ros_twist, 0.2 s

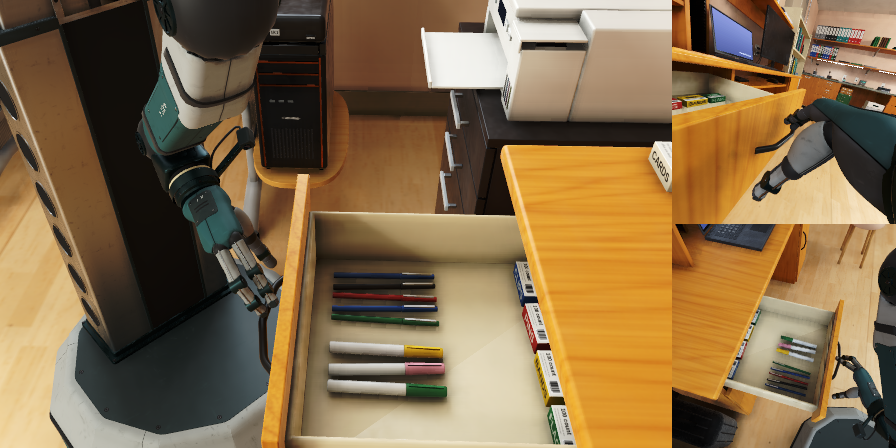R 327 -15 676, 57 25 -78, 73 -59 35, 96, tips 15 -12 123, 21 106 124, 4 106 125. Camera 794 -327 1261, -55 51 -66, 68 73 0

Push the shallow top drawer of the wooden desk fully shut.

twist: {linear: {x: 0.027, y: 0.026, z: -0.004}, angular: {x: 0.00, y: -0.09, z: 0.10}}
gripper: {position: 0.096}
thumb: {thumb_x: 0.000, thumb_y: 0.000, thumb_z: 0.000}
index: {index_x: 0.000, index_y: 0.000, index_z: 0.000}
middle: {middle_x: 0.000, middle_y: 0.000, middle_z: 0.000}
